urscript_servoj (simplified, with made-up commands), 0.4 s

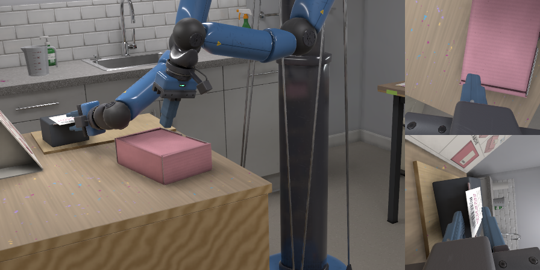R joints 12 17 50 -79 -85 23, 441 -517 88, -20 -96 -21, -4 -20 98, 30. L joints -28 26 77 17 -91 -83, 539 -100 151, 4 -34 -94, -92 36 -17, 0. Torso joints 829. Base. Camera 1567 650 484, -81 -51 -28, -52 85 -5
right: servoj([0.2134, 0.2884, 0.8693, -1.3808, -1.4801, 0.4035])
right: rq_move(174)
left: servoj([-0.4882, 0.4545, 1.3485, 0.2892, -1.5961, -1.4509])
left: rq_move(255)
set_torso([0.829])
set_base([0.000, 0.000, 0.0000])

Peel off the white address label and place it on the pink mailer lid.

right: servoj([0.2122, 0.2887, 0.8712, -1.3803, -1.4819, 0.4015])
right: rq_move(255)
set_base([0.000, 0.000, 0.0006])
